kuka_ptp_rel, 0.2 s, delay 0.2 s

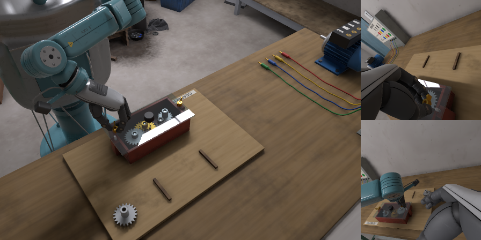R joints 99 63 -20 117 -69 91 -92, 436 -205 294, -12 82 -56, 98 0 -21, 96, tips 15 -12 123, 21 106 124, 4 106 125. L joints 133 -10 -102 58 86 -112 119, 604 4 113, 1 3 -100, -49 -87 -3, 5, tips 15 -37 124, 24 -59 125, 7 -55 125. Torso joints 127. Camera 1074 -132 655, -55 39 -74, 56 83 3

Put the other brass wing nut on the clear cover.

L: GRIP(0.0)
